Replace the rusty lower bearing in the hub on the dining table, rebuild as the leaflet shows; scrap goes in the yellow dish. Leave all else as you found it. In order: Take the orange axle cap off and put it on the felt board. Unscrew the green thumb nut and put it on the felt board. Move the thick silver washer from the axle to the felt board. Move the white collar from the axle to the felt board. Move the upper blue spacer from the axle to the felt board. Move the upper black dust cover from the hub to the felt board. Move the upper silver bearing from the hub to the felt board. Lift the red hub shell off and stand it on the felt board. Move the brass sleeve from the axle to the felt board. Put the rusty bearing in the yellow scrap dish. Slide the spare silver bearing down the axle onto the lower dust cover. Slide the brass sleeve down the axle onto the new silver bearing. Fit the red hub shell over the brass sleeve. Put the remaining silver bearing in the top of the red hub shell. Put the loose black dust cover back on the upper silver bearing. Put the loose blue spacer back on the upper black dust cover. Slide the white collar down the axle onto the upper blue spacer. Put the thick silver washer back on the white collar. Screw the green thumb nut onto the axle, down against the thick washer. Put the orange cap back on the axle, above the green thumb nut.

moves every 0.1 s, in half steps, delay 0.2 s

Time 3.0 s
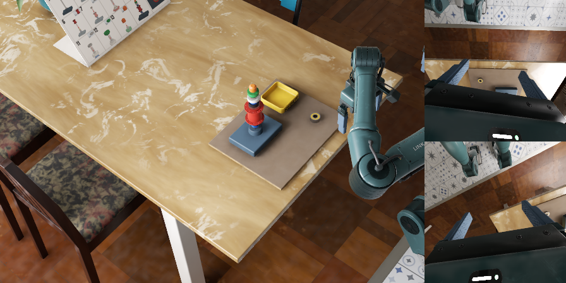C551 R628834580500600500420500440110e673794638 L566837535500600500421500439110e561800462

hold
R500496500 L500496500
R500484500e500484500 L500484500e500484500
R500470500e500468500 L500470500e500468500
R500458500e500458500 L500458500e500458500
R500448500e500454498 L500448500e499456502
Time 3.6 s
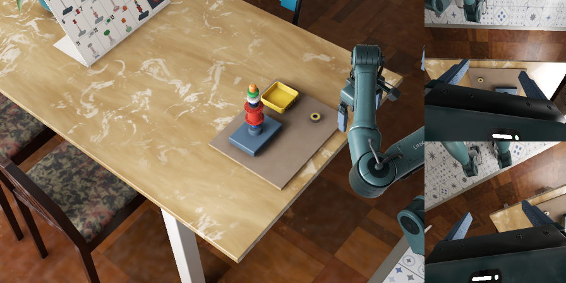C551 R628832580500600500420500440110e673792638 L566835535500600500421500439110e561798462

R500448500e500454498 L500448500e499456502
R500458500e500458500 L500458500e500458500
R500460500e500458500 L500460500e500458500
R500460500e500458500 L500460500e500458500
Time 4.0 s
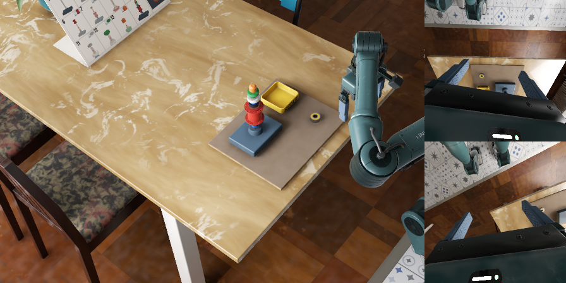C551 R628821580500600500420500440110e673783638 L566824535500600500421500439110e561789462

R500460500e500460500 L500460500e500460500
R500460500e500460500 L500460500e500460500
R500460500e500460500 L500460500e500460500
R500466500e500462500 L500464500e500460500
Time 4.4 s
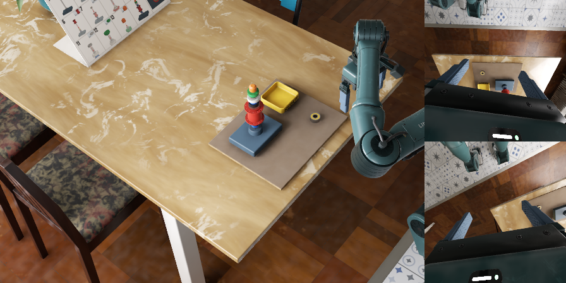C551 R628812580500600500420500440110e673773638 L566815535500600500421500439110e561780462

R500478500e500470502 L500476500e501466498
R500490500
hold
hold
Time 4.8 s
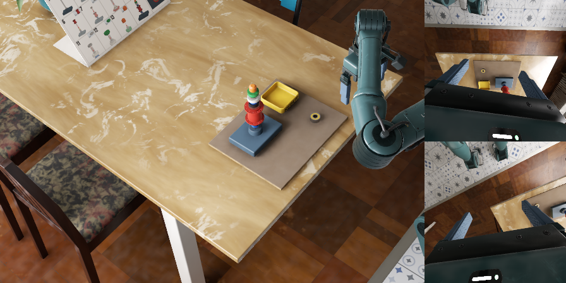C551 R628806580500600500420500440110e673765638 L566809535500600500421500439110e561772462

hold
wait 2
R500500500
L500500502501496498500
L503500505501492496500
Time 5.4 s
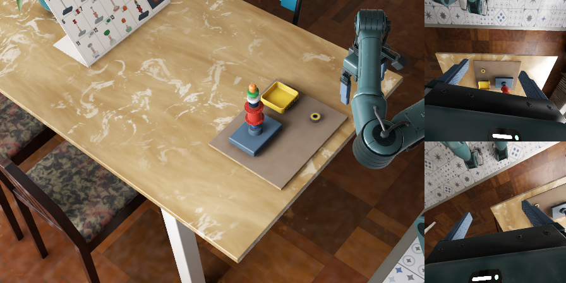C551 R628806580500600500420500440110e673765638 L566809535500600500421500439110e561771462

L504500507501490496500
L505502511502488493500
L507502513504484491500
L508502515503480489500
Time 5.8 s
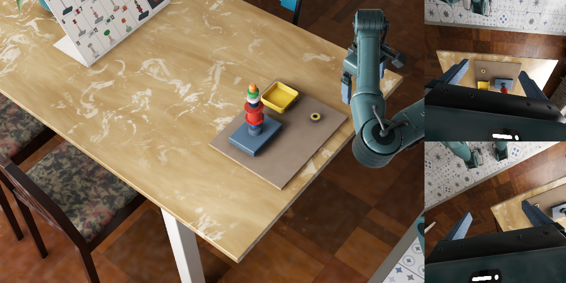C551 R628806580500600500420500440110e673765638 L567809537502600501424503435110e561771462

L509500518503476487500
L510500522502472485500
L510500524502468483500
L511500526501466481500
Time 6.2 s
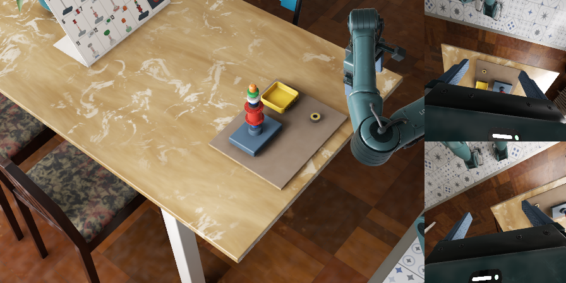C551 R628806580500600500420500440110e673765638 L569809540511599505437511423110e560771464

L511500528501464479500
L512498532500460477500
L511496534499454473500
L510494539497452472500
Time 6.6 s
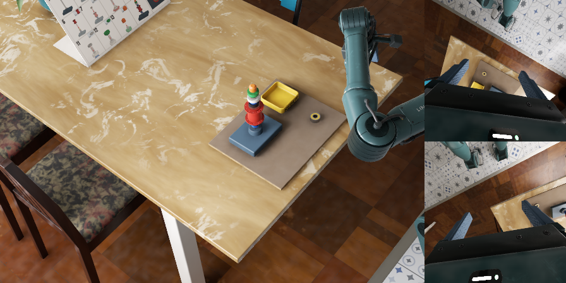C551 R628806580500600500420500440110e673765638 L571810546524597510461519410110e558770466

L510494541495450470500
L509492543494446467500
L506490546491442465500
L502488549488440462500
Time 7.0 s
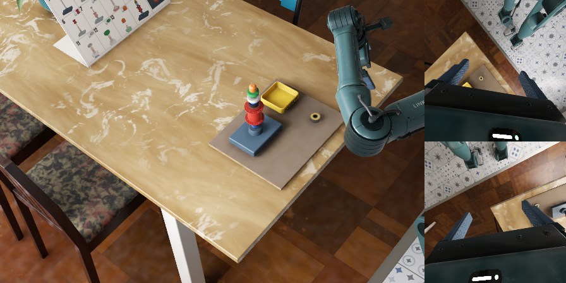C551 R628806580500600500420500440110e673765638 L574808555539590520502520402110e557770469

L499486554485438458500
L493486555485436456500e493496520
L490486556482436453500e493494520
L484484560479434450500e492498518
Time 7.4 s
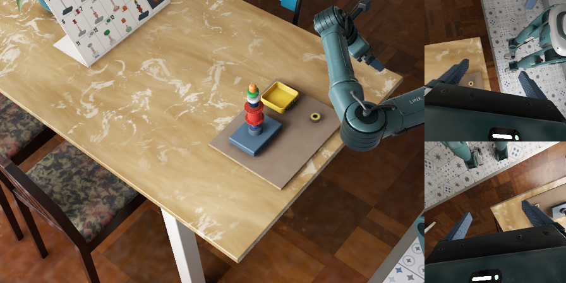C551 R628806580500600500420500440110e673765638 L574805566553578533549503413110e555770473

L479484563476432446500e493498520
L471484563473432443500
L462484563473432441500
L457488565472430437500
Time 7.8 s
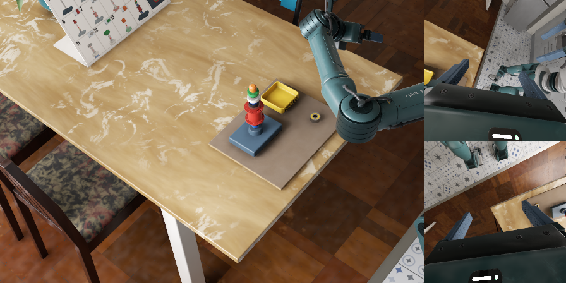C551 R628806580500600500420500440110e673765638 L570802580560562550579464449110e553769478

L450490564471430433500
L439490567473428426500
L428480572487430425500
L424468565515440447500e498508509
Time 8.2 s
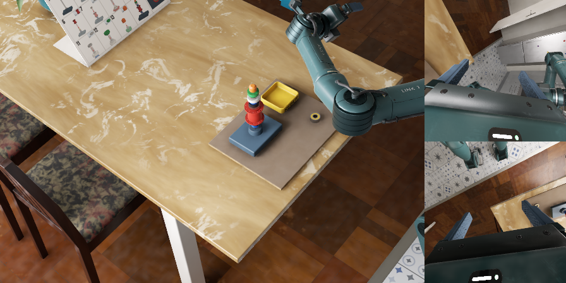C551 R628806580500600500420500440110e673765638 L560799594556546569562422501110e551769483

L424464548533448477500e502504493
L419472529534448497500e505506486
L405486516526444504500e506506484
L384488505515438509500e504504484
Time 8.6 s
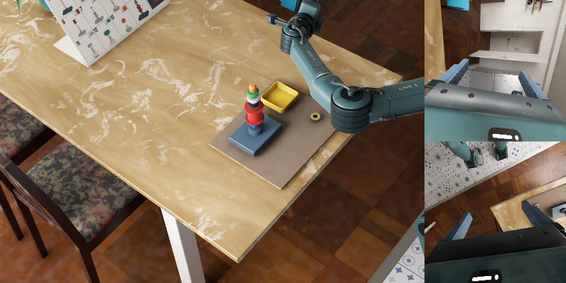C551 R628806580500600500420500440110e673765638 L543792606533519592528405509110e551771486

L364472491508434515500e505502486
L353452475501430518500e503498487
L356442460494432518500e503494487
L366446443491434515500e503494489
